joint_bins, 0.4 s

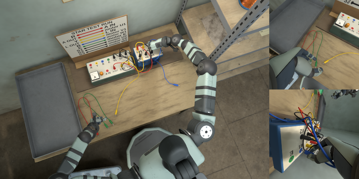R joints 109 44 16 61 -32 -34 -123, 652 -359 1014, 70 -2 -71, 2 100 0, 1, tips 13 29 105, 14 48 106, 6 38 52, -9 36 47. L joints 130 49 38 128 37 2 43, 428 150 1012, -7 -75 -66, -56 -52 65, 18, tips 13 -18 104, 12 -61 106, 5 -36 62, -8 -34 55. Torso joints 814. Base. Camera 210 71 2268, 20 -13 -97, -58 -82 0

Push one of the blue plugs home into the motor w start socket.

126 128 129 126 128 128 128 0 128 128 128 128 128 128 128 128 128 128 128 128 128 128 128 128 128 128 128 56 128 128 128 128 128 128 128 128 128 128 128 128 128 128 128 128
